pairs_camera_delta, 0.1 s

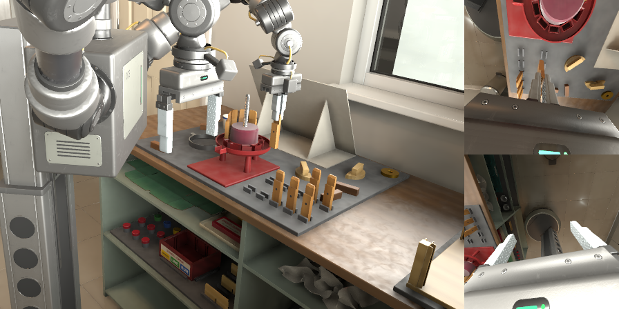R -72 -32 781, -7 92 38, -59 27 -76, 110. L 129 -110 1280, -7 92 37, 80 -17 58, 5. Base. Camera 598, 8 -92 -38

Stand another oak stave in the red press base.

R: position x=+0 y=+1 z=-1 | L: position x=-41 y=-46 z=+19 rotation rx=+0.1 ry=+3.6 rz=+2.0 grip=-5 | base forward=+0 left=+0 turn_left=+0.0
